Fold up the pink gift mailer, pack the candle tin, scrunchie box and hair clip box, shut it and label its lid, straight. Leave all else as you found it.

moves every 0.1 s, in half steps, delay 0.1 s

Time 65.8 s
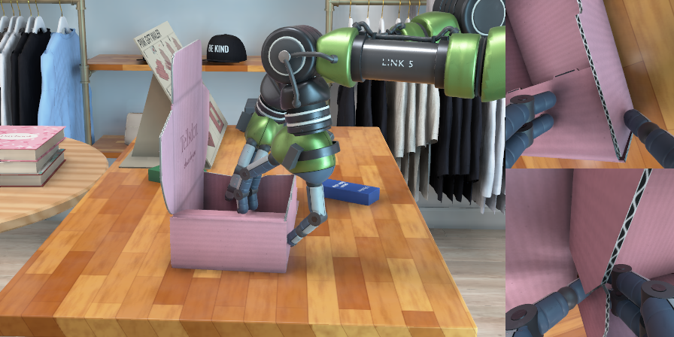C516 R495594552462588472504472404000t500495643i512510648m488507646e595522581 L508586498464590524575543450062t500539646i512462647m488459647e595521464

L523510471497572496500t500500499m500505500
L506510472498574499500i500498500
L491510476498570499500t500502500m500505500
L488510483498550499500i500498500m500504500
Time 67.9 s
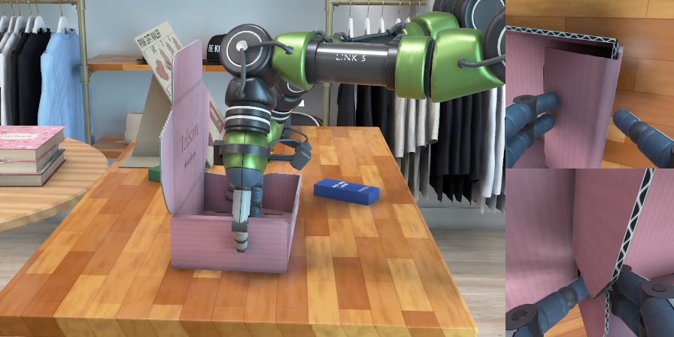C516 R495594552462588472504472404000t500495644i512510647m488507646e595522581 L498588495496597522489522403050t500530645i512464646m488461646e582522469

L498520508479498508500t500496500i500506500m500504500
L500524504485498504500t500495499i500505500
L501526503488498503500t500493499i500504500m500504500
L502526501486500502500t500492498i500505499m500504499
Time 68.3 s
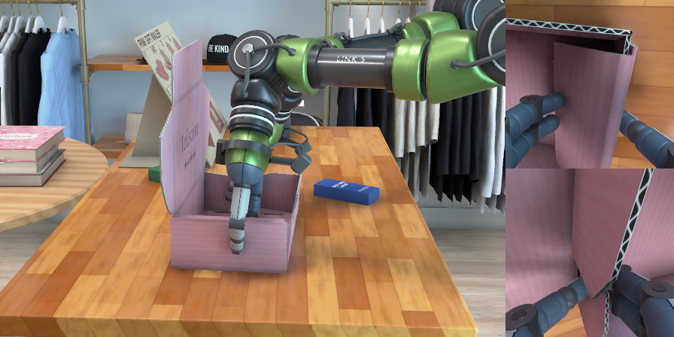C516 R495594552462588472504472404000t500495644i512510647m488507646e595522581 L497591496491599510488509401044t500528645i512470646m488465646e580522470

L502524501479500503500t500491498i500505499m500504499
L502522501476500504500t500490498i500506499m500504499
L502520501476498504500t500490498i500505500m500504500
L504518502479498503500t500490498i500506500m500505500
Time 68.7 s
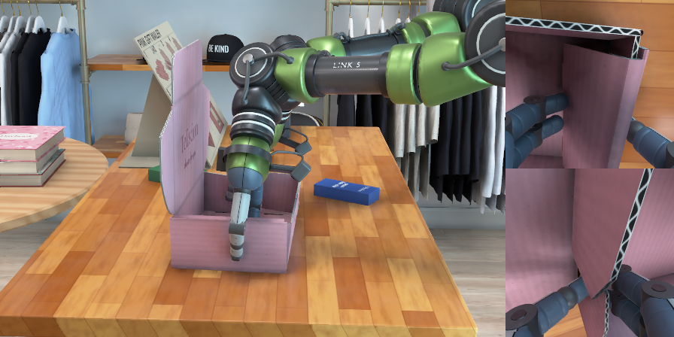C516 R495594552462588472504472404000t500495644i512510647m488507646e595522581 L496594496490599499488498401037t500525644i512473645m488469646e578522472

Rt500514494i500473483 L503514504484500501500t500489498i500506500m500505500
Lt500488497i500506499m500505499
Lt500487496i500505499m500505499
Lt500486496i500505499
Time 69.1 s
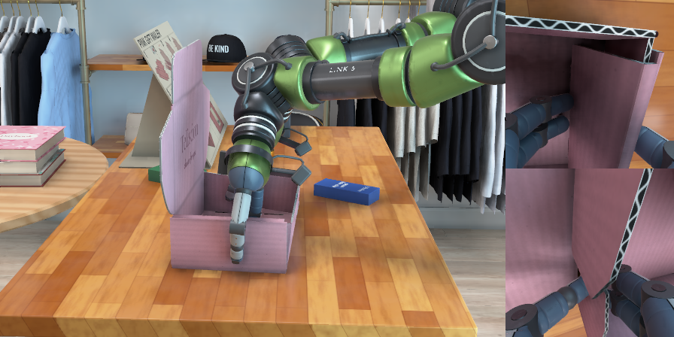C516 R495594552462588472504472404000t500495644i512509647m488507646e595522581 L496595495488599489488487402029t500522644i512478645m488475645e575522474

Lm500503499
Lt500486495i500505499m500503499
L502506505t500485495i500508498m500505499
Lt500486496i500507499m500504500
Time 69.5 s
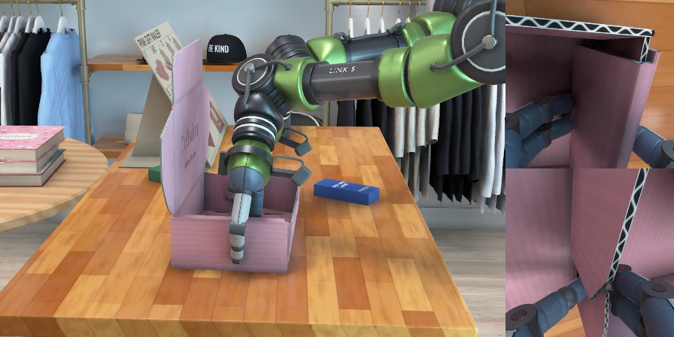C516 R495594552462588472504472404000t500494644i512510647m488507646e595522581 L497595495488599488488487402024t500520644i512479645m488479644e575522474

Lt500489497i500505499m500501500
Lt500492498i500501500m500497501
Lt500496500i500498501m500494502
R503510499 L502502505t500488496i500503499m500499500
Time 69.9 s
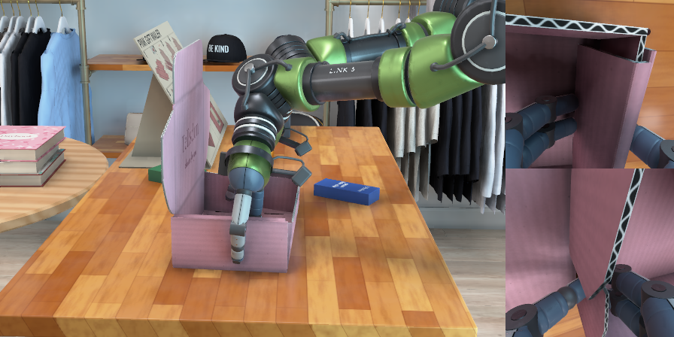C516 R495594552462588472504472404000t500494644i512510647m488507646e595522581 L497596495488599488488487402021t500519644i512482645m488481644e575522474

R503508499 L505500504504498500500t500480492i500510497m500507498
R503506499 L504498502t500478491m500510497
R504504497i500472482 Lt500478491i500513496m500510497
R504502497 L501498503t500482492i500513496m500508498
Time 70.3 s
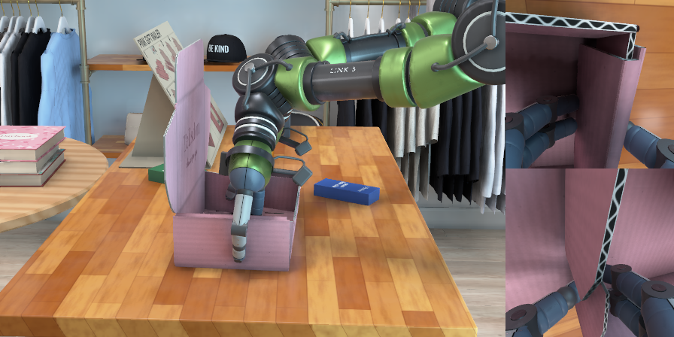C516 R495594552462588473504472404000t500494644i512510647m488506645e595522581 L497595495489599489488488401012t500513642i512484645m488484643e576522474

R504500497m500485493 L501498503504500502500t500484493i500512496m500507498
L499498502504500500500t500484493
L500500500506500501500i500512496m500507498
L499500497509500500500
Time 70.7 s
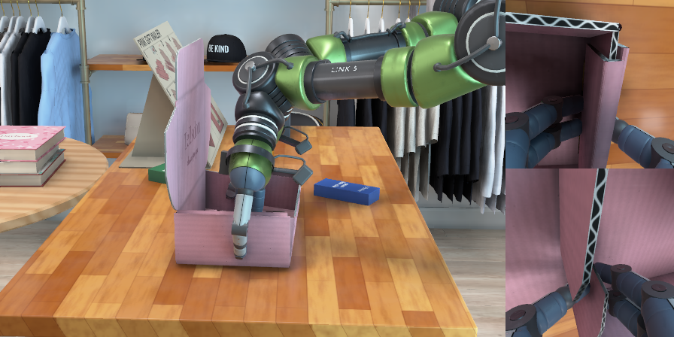C516 R495593553462589473503472404000t500493644i512510647m488505645e596522581 L497595495489599490488489401005t500509642i512488644m488488643e576522473

L501500498513498500500m500508497
L501500498518498500500t500484493i500514495m500509497
L501500498521500499500
L499500497523500498500m500510496
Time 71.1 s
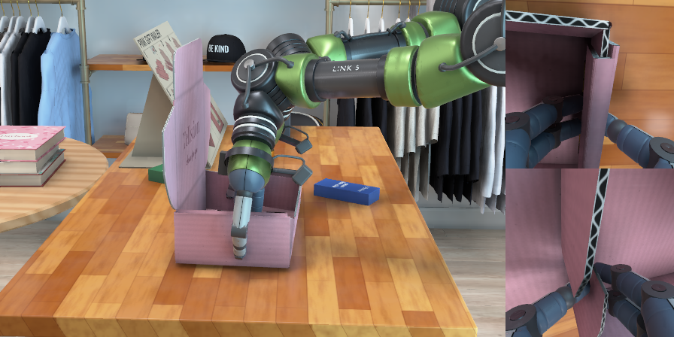C516 R495593553462589473503472404000t500493644i512510647m488505646e596522581 L497595494490599496488495401004t500509642i512487645m488487643e578522472

L499498497525500498500
L500498496528498497500
L500498496529498498500
L501500494532498497500
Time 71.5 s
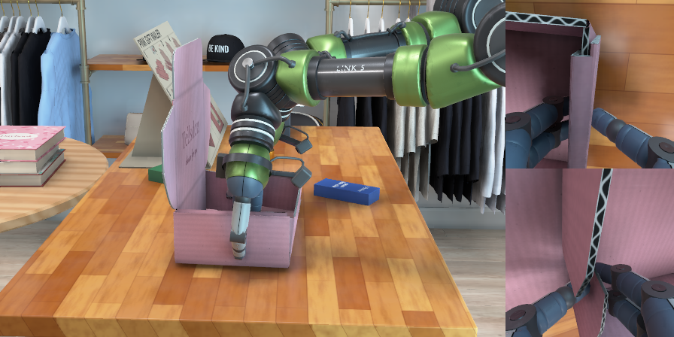C516 R495593552463589473503472404000t500493644i512510647m488505646e596522581 L497595494491599509488508401004t500508642i512487646m488487644e580522470

L499500493534500498500t500486493m500512494
L498500495528500497500
R500504496499498497500
L502500501509498500500t500488495i500516493m500514493
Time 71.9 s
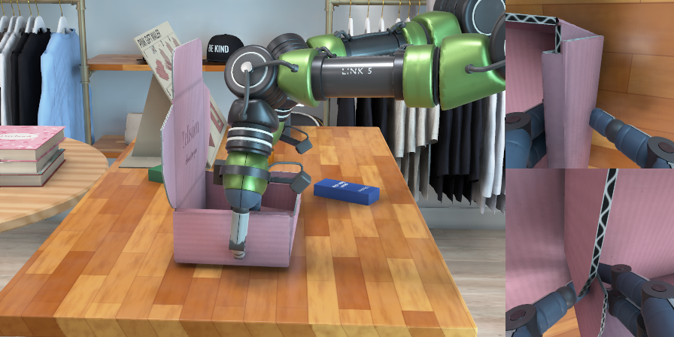C516 R495593552463589473503472404000t500493644i512509647m488505646e596522581 L497594493493596526488526404003t500507641i512487646m488486644e583522469

R501504498 L502500501
R501504498
hold
hold
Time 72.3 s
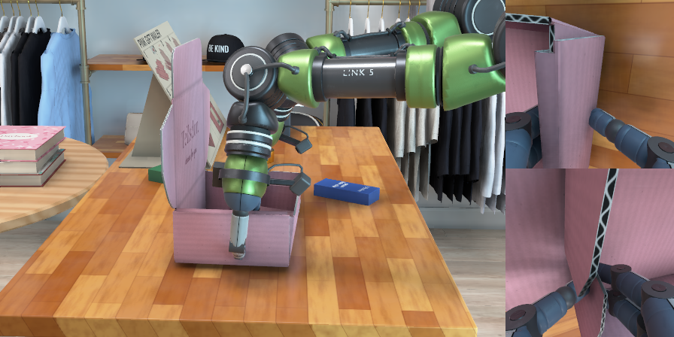C516 R495593552463589472503472404000t500493644i512509647m488505646e595522581 L497594493493595529489529405003t500507642i512487646m488486644e584522468

L503506504486500502500m500515492
L503510508467500504500
L502514510458500505500
L502516510462498506500
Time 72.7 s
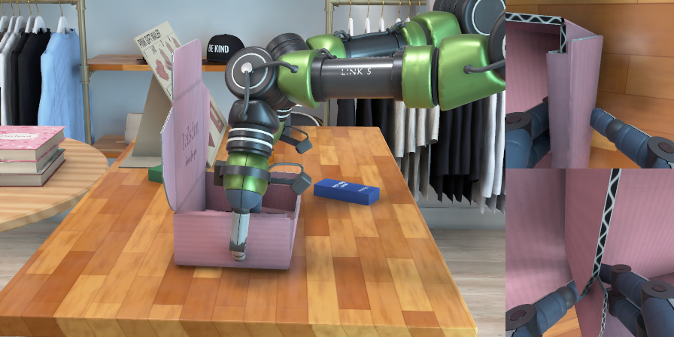C516 R495593552463589473503472404000t500493644i512509647m488505646e595522581 L497595493493598519488518402004t500507642i512487646m488486644e583522469

L500516509469498505500
L501520507473498505500
L500522504479500503500
L500524504486500502500t500483491m500508498
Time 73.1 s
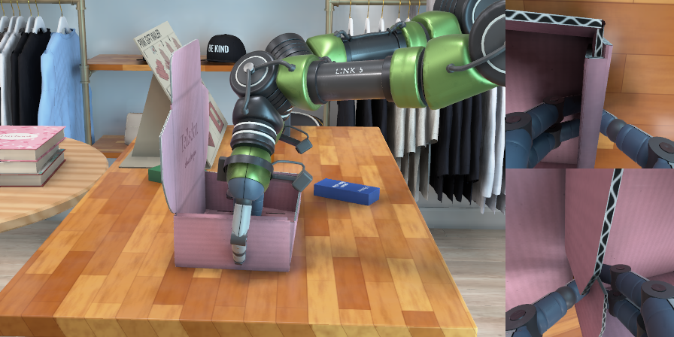C516 R495593552463589473504472404000t500493644i512509647m488505646e595522581 L497596493490599500488499401003t500509643i512488645m488488642e579522471

hold
hold
L502520501
hold
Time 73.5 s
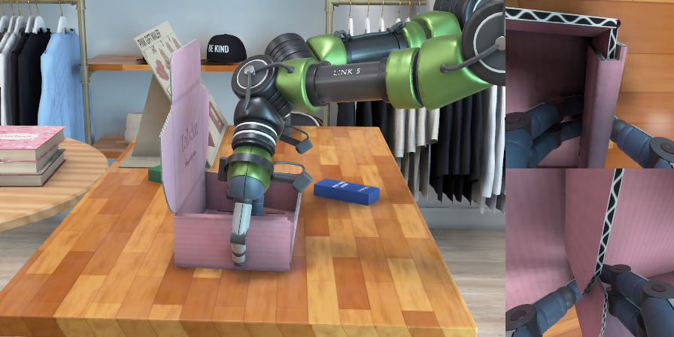C516 R495593552463589473504472404000t500493644i512509647m488505646e595522581 L497597493489599495488494401003t500509642i512489644m488489642e577522472

hold
L502522501498500499500
L502524501496500500500
L502526501494500499500
L502526501
L502524501496500500500
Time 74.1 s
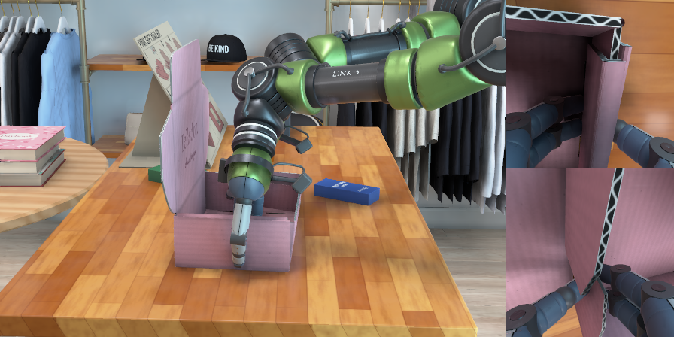C516 R495593552463589473504472404000t500493644i512509647m488505646e595522581 L497597493489599493488492401004t500509642i512489644m488489643e576522473

hold
hold
hold
R499496497t500512495i500480489m500489494 L503520499511498501500t500484493i500512496m500505499
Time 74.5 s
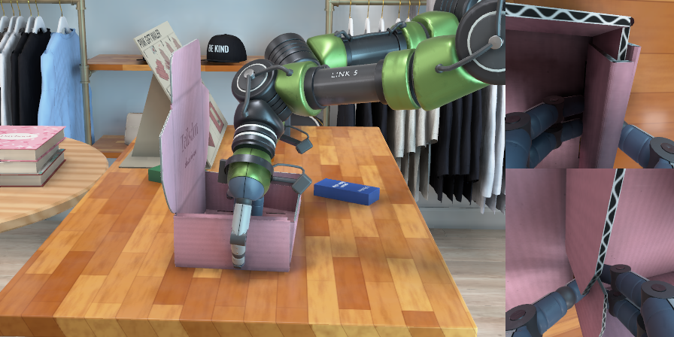C516 R495593552463589472504472404000t500493644i512509647m488505646e595522581 L497598493489599491488490401004t500509642i512489644m488489642e576522473

R499488497t500504498i500492496m500496498 L503516499519498502500t500487495i500509498m500503500
R499482497t500499500i500501500m500501500 L504514497527498504500t500489496i500507498m500501500
R499480497t500498500i500502500m500502500 L505512498529498505500t500491497i500506499m500500501
R501480498t500497500i500503500m500503500 L505510498531498505500t500492497i500505499m500499500
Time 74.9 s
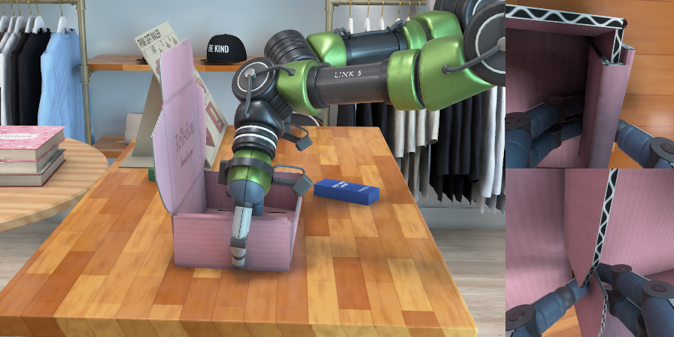C516 R495591552463589472504472404000t500491645i512510647m488506646e595522581 L497598493488599499489498401004t500510643i512489644m488488643e578522471

R503476499t500497500i500504500m500504500 L505508498531500504500t500493498i500504500
R512442499t500493500i500505499m500508500 L505506498530500503500
R520404494498500499500t500493500 L507504499530498503500t500495498
R523390475492502498500t500493500 L507502499529498505500t500496499m500501500
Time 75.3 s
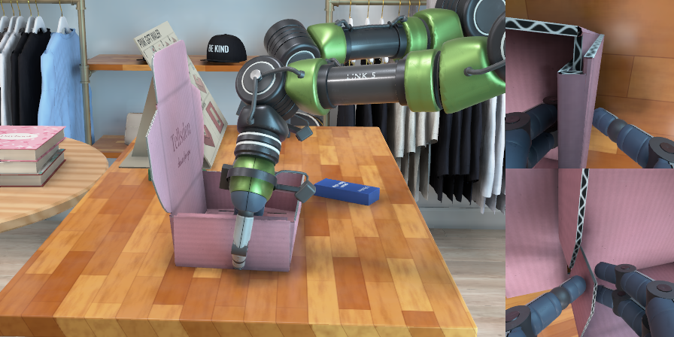C516 R496586552464589472504471404008t500487645i512514647m488510646e596522581 L497598493486598516489515402005t500509643i512488645m488486644e584522468

R514404451485504495500i500501500 L505500498529498505500t500496499i500507498m500503500
R492440413471510491500t500500501 L505498498520498505500
R473472383459514488500t500502500m500501500 L503500499512498503500
R461496362452516484500
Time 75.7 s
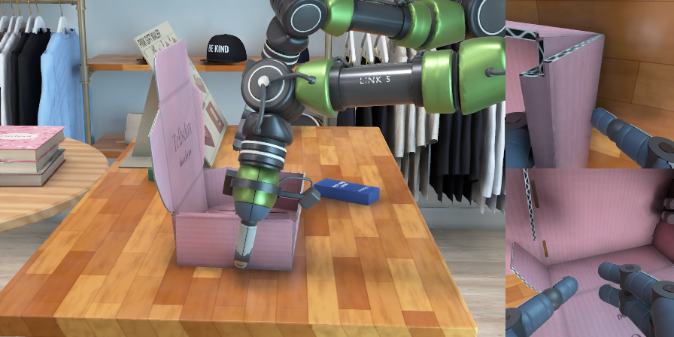C516 R498570545465587466501464407018t500480645i512516647m488515646e596522582 L497598493484594531489529405006t500509643i512487646m488485645e588522467

R455504355450516485500t500502500
R456506354448518484500
R458508354448518484500
R460510360448518484500
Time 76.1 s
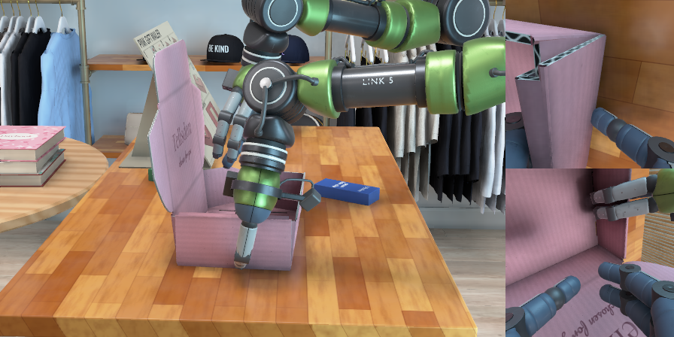C516 R491569521468578446488441421016t500483645i512516647m488516646e584522576 L497598493483593532490531405006t500509643i512487646m488485645e589522467

R461516371451516486500
R472530405465512490500 Lt500496499i500508497m500504498
R483544441
R494550475
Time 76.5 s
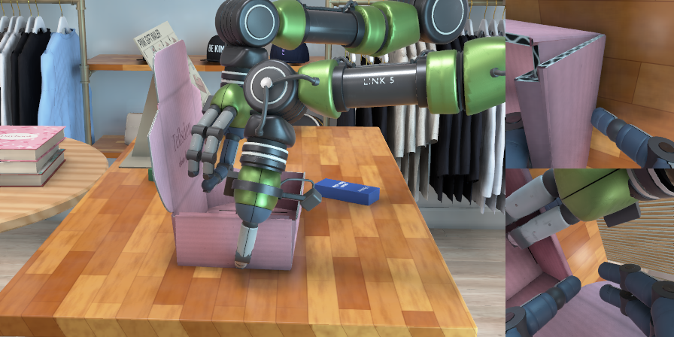C516 R484571499468564430476423441016t500483645i512516647m488516646e573520570 L497597493483593532490531405006t500509643i512487646m488485645e589522467

R499546493
R500540500
R502534501t500499500
R502532501t500495502
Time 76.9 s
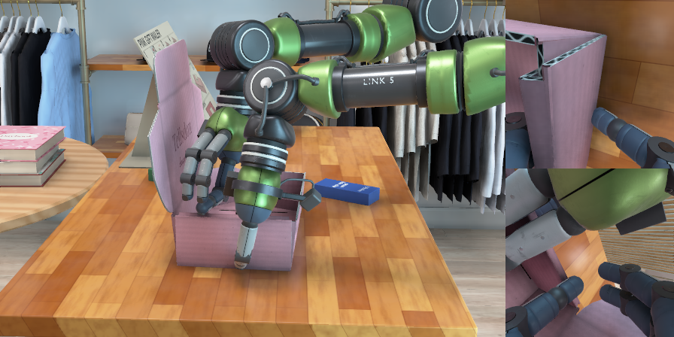C516 R483578495467562428475421444012t500487644i512516647m488516646e571520568 L497597493483593532490531405006t500509644i512488646m488485645e589522467

R502528501t500490503
R499524502t500486505
R499522502t500482507
Rt500478508
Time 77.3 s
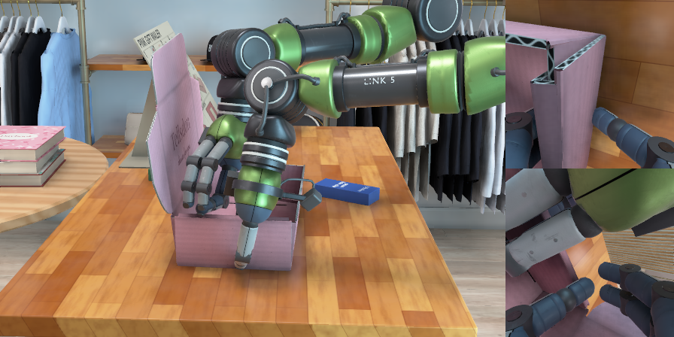C516 R484580495467562428475421444003t500496640i512516647m488516646e571520568 L497597493482593532490531405006t500510644i512488646m488486644e589522467

Rt500475509
Rt500472509
Rt500469509
Rt500467509
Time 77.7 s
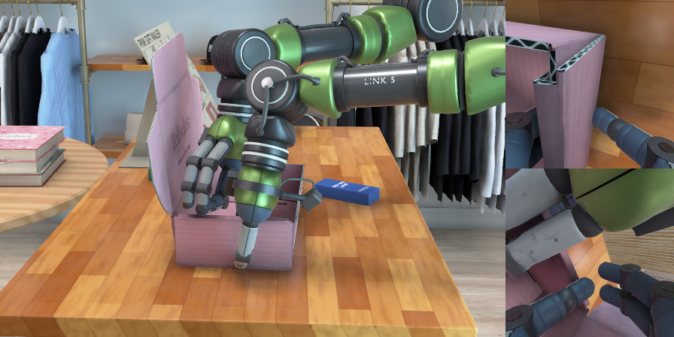C516 R484580495467561428475421444004t500495640i512516647m488516646e571520568 L497597493482593532490531405006t500510644i512488646m488486644e589522467

Rt500465509
R501522503t500464509
Rt500462508
R503530504t500461507
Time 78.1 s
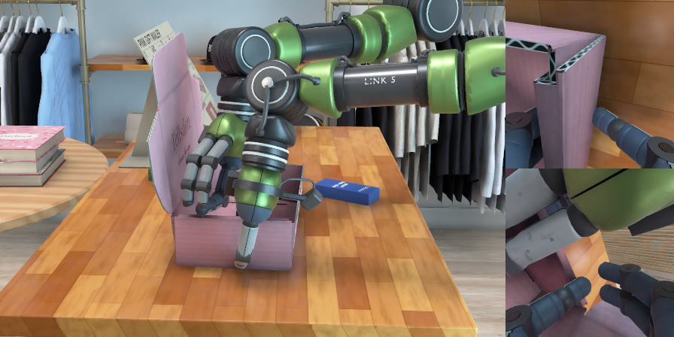C516 R483579495467561428475421444007t500492642i512516647m488516646e571520568 L497597493482593532489531405006t500510644i512488646m488486644e589522467

R502534505501500498500t500460506
R504538506t500460506
R504540506t500460506
R504542506
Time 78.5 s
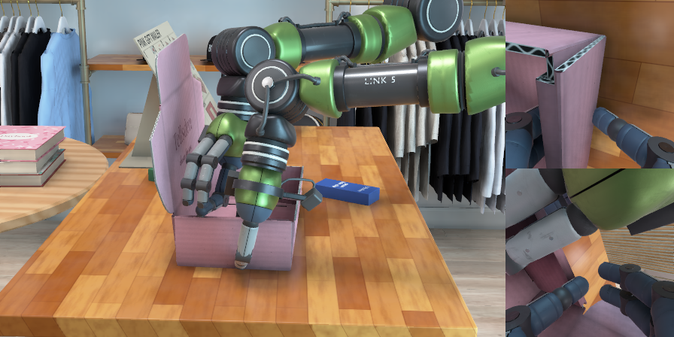C516 R483579495467561428475421444009t500490643i512516647m488516646e571520568 L498597493482593532489531405006t500510644i512488646m488486644e589522467

R504542506
R505544504
R505544504
hold
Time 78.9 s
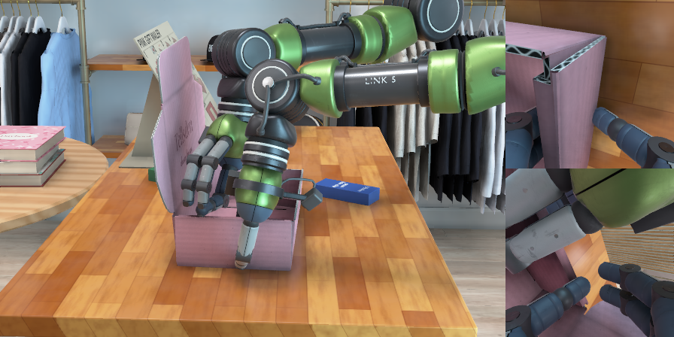C516 R483580496467561428475420445007t500492642i512516647m488516646e571520568 L498597494482593532489531405006t500510644i512488646m488486644e589522467

hold
Lt500494498i500508496m500502499
hold
hold
R504518502
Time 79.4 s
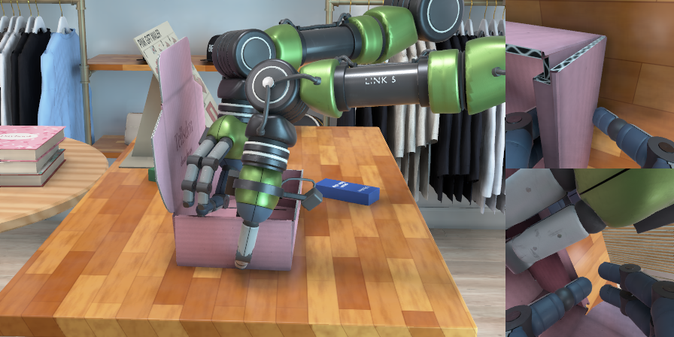C516 R484580496467560428475420445006t500493641i512516647m488516646e571520568 L498597494482593532489531405006t500510644i512488646m488486644e589522467

R504496502
R505472503
R508460506
R511470510
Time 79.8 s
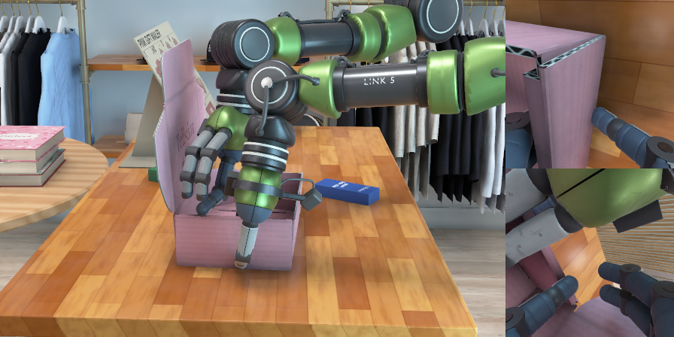C516 R483576495467561428475421444023t500476647i512516647m488516646e571520568 L497597493483593532490531405006t500509644i512487646m488485645e589522467

R509484509t500480501
Rt500502500
Rt500524497
Rt500527496
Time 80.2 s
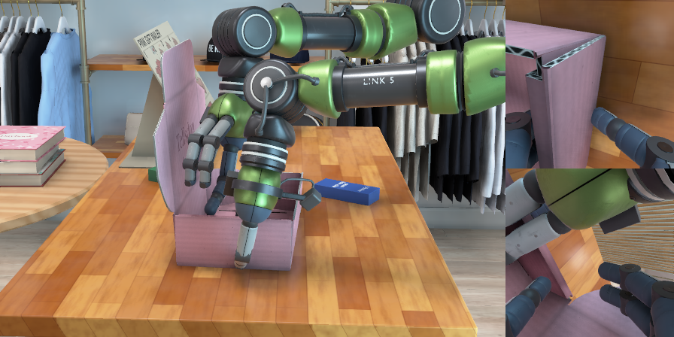C516 R484572497468562428474421444042t500457649i512516647m488516646e573520569 L497597493483593532490531405006t500509644i512487646m488484645e589522467

Rt500521496
R504502506t500502498i500508500m500508500 Lt500493497i500512494m500507498
R510498527t500491499i500513500m500513500 Lt500486493i500518492m500512496
R518496555503498499500t500490500 Lt500482491i500520490m500515495
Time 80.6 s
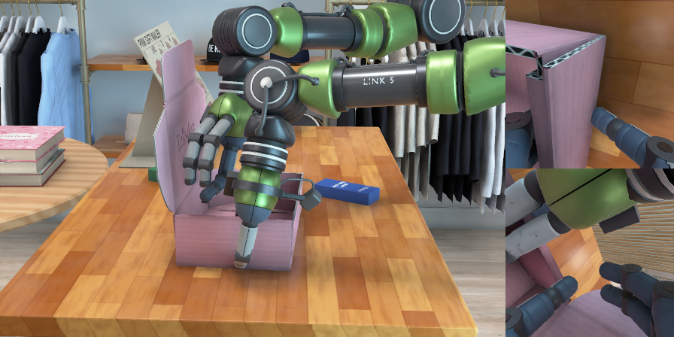C516 R484572497468562428475421444023t500479646i512519647m488519646e573520569 L497597493483593532490531405006t500509644i512488645m488485644e589522467

R536500592516490499500 Li500520490
R550504620530480497500i500503500
R562508637542472495500 Li500520490
R564508642545470494500
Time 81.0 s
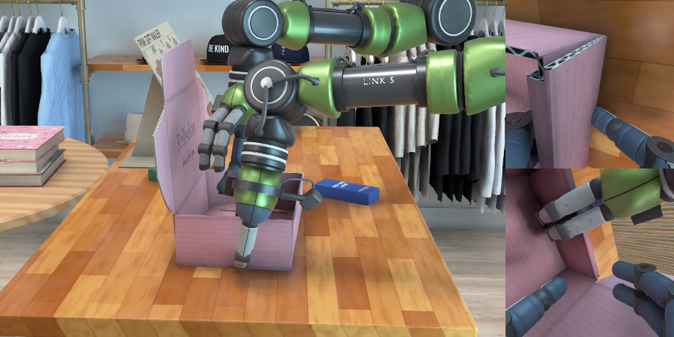C516 R490572512473569433478428434041t500470646i512529647m488529646e579522574 L497597493483593532489531405004t500508644i512488645m488486645e589522467

R560512645545470494500
R555514647541474493500
R542518652534484494500
R531520656526492497500
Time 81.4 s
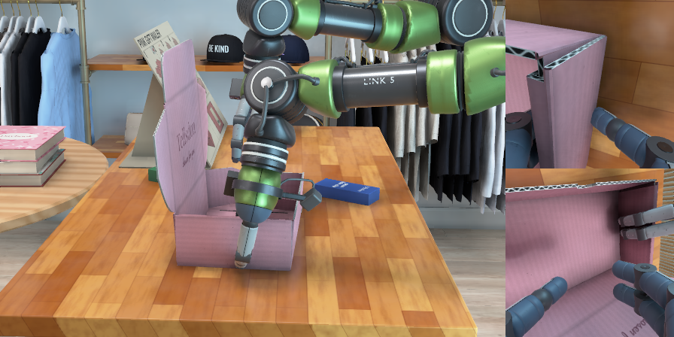C516 R500574537485584448488447416041t500470646i512529647m488529646e587522578 L497597493483593532489531405004t500508644i512488645m488486645e589522467

R523522659521498499500
R515524657519498498500
R503530649519500498500 L502502501496500498500
R482538637521500497500 L502502501494502499500
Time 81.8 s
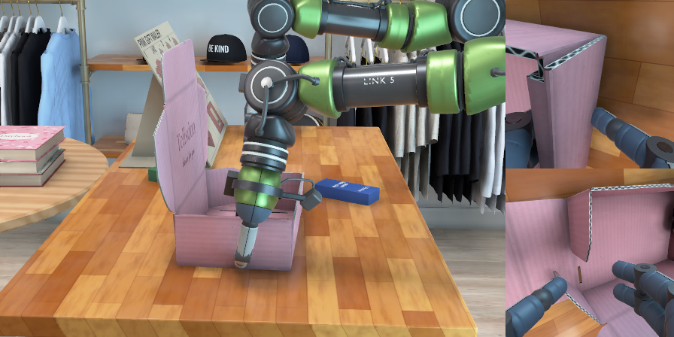C516 R503577563488590458490457411041t500470646i512529647m488529646e594522579 L497597493483593532490531405004t500508644i512488645m488486645e589522467

R446552611525500498500 L501502503492502498500
R414562584526500497500 L501504503490500498500
R407572543518498491500 L501504503490500498500
R424572506510496489500 L501504503490500498500
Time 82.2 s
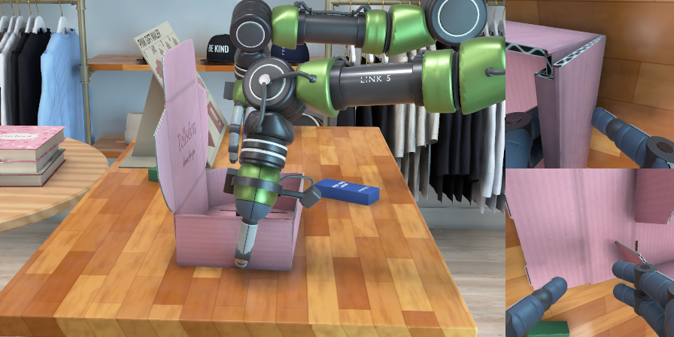C516 R494586581490595469489468406041t500470646i512529647m488529646e586522579 L497597494484595527489526404004t500508644i512488645m488486645e588522467

R472552474502500501500 L501504503490502498500
R518528453497506516500 L503504504489502499500
R538512438489508524500 L504504502489500499500
R537504431485508524500 L505504503489500499500
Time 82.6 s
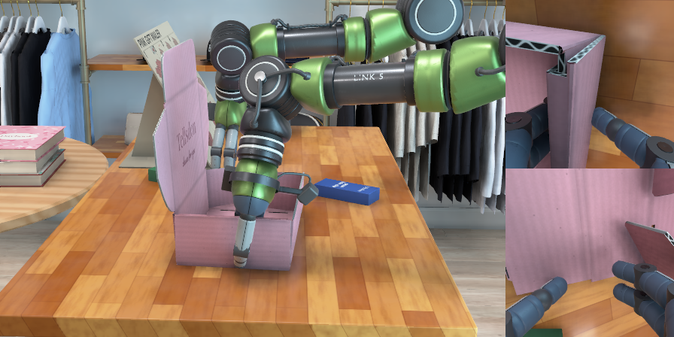C516 R490594577489595470489469406041t500470646i512529647m488529646e577521579 L497597494484596522489520403004t500509644i512489645m488487645e586522467

R537502425482506520500 L504506502490500498500
R539502421486506516500 L501506503490500498500
R526502421491504514500 L501506503490500498500
R504502425497504512500 L501506503490502498500
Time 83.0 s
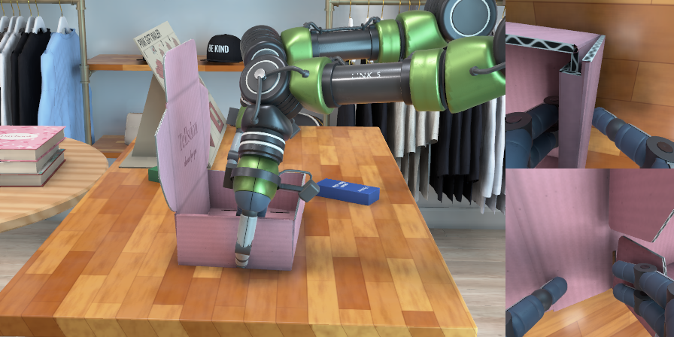C516 R496594565477590463489460409041t500470646i512529647m488528646e590522579 L498597494485598516489515402004t500509644i512489645m488487644e585522468

R482502434498504508500 L501506503490502498500
R469504444499504506500 L501506503488500497500
R463504456 L501508503488500497500
R463504470m500502501 L503508504487500499500
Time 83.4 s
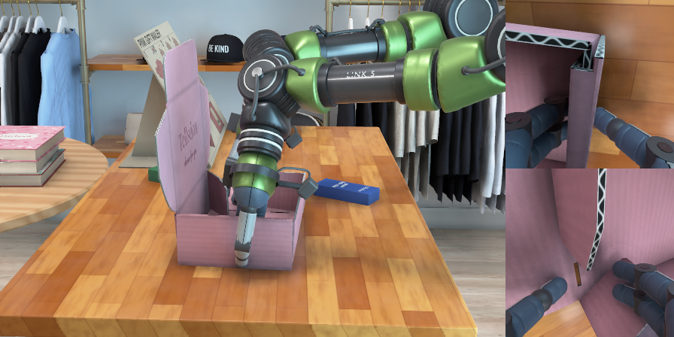C516 R493594554472588463489459410041t500470646i512529647m488528646e590522579 L498597494486599510489509401004t500509644i512489645m488488644e583522469

R469502481 L503508504489502499500
R480502491 L503508504490502498500
R505502503 L503508504490502498500m500510496
R532502522 L503508504490500498500
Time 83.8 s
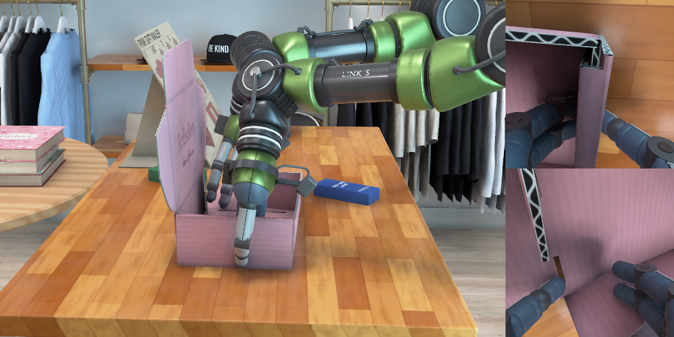C516 R488594551471588463489459410043t500469646i512529647m488529647e584522577 L498598495487599504489502401003t500509644i512489645m488489644e581522470

R551500557498496495500 L503510504490500498500
R559494592499494488500 L503510504490500498500
R551476617497490479500 L503510504490502498500
R545458625491488476500 L504510502495502497500
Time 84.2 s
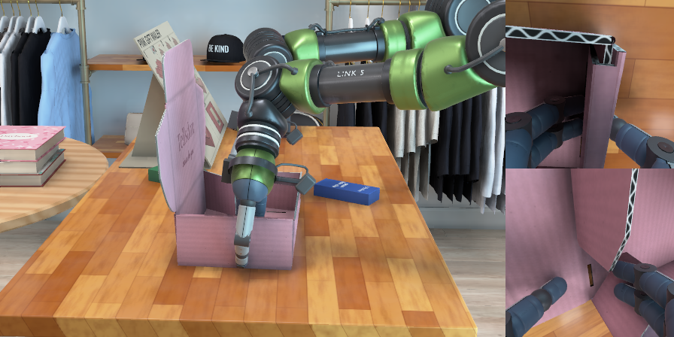C516 R496594561475589462489458410042t500470646i512529647m488530647e591522579 L498598495488599498489497401003t500510644i512489644m488489643e579522471

R553438622475490484500m500499500 L503506495522502495500t500480490m500508498
R565434616457496498500 L501502487550500492500
R564452618444500507500 L501500483563500492500
R553476613444502511500 L501502483561500493500
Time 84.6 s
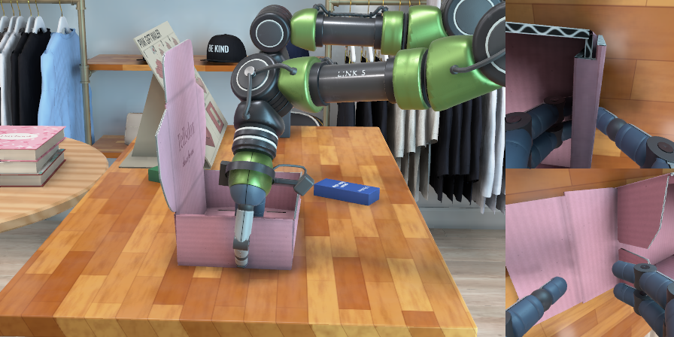C516 R505584581484583446490445417042t500470646i512529647m488529647e595522578 L498598494491599512489511401004t500509644i512489645m488488644e580522470

R532494583461500508500 L500502487551502495500t500482490m500511495
L498502490539502496500
L498502495525500498500t500484491i500521489m500514493
hold
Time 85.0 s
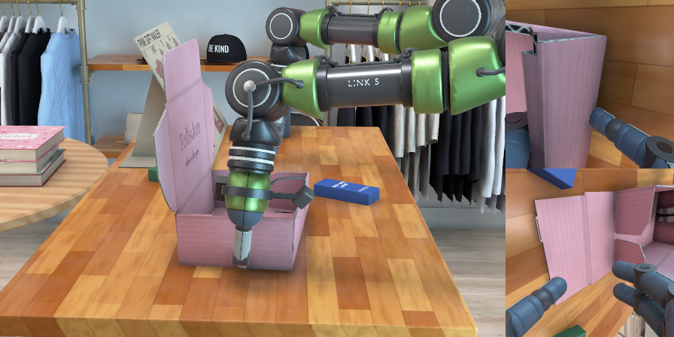C516 R510582594481568430492427432042t500470646i512529647m488529647e593522576 L498598493494592540489539409004t500507643i512487646m488485646e585522468

R502502501500500500500
L503500499t500485493m500515493
hold
hold
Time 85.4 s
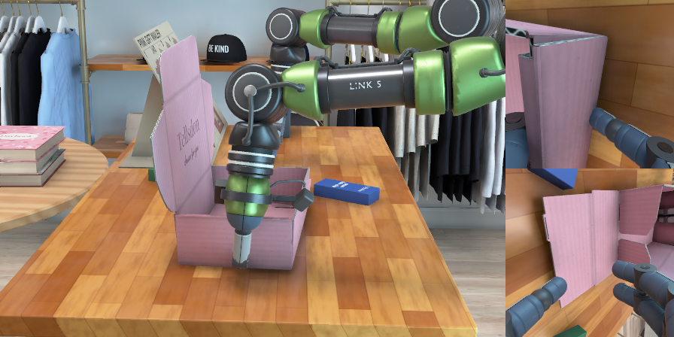C516 R510582594481568429492427432042t500470646i512529647m488529647e593522577 L498597493494590543489542410004t500507643i512488646m488485645e585522468

hold
hold
R501502498 L504504497501500498500
hold
R501502498
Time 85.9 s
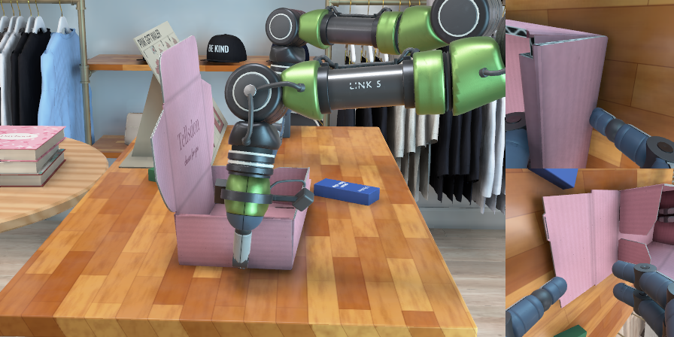C516 R510582594481568429492427432042t500470646i512529647m488529647e592522577 L498598493495590542490542410004t500507643i512488646m488485645e585522468

R501502498
hold
hold
L499502497509500500500
L497502496517500501500t500486494i500522489m500516493
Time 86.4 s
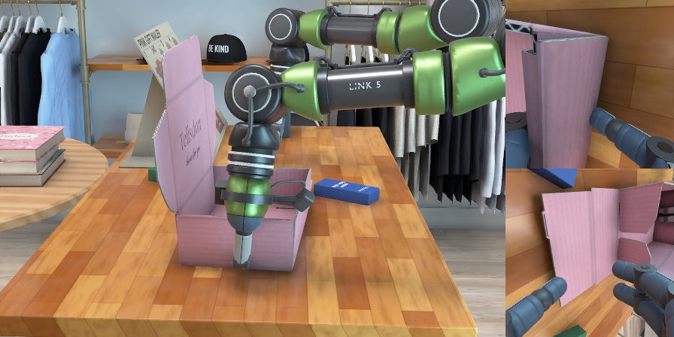C516 R510582594481568430492427432042t500470646i512529647m488529647e592522577 L498598493495590543490542410004t500507643i512488646m488485645e585522468

hold
hold
L503500499504500500500
hold
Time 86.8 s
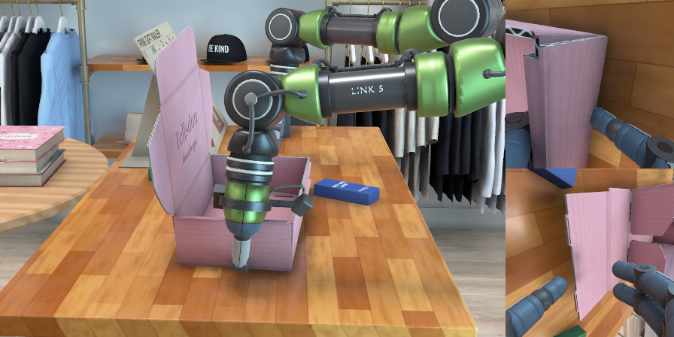C516 R510582593481568430492427432042t500470646i512529647m488529647e592522577 L497598492494587549489548413004t500508643i512488646m488486645e586522468

hold
hold
R518506491500506500500 L501502498
R531514481502512501500
